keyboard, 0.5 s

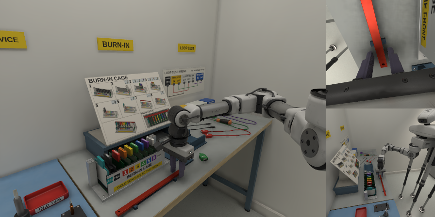R 56 427 575, 0 100 0, -70 0 71, 31. Base. Camera 1311, 0 29 96, 100 -1 0

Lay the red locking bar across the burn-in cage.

> f1 x31
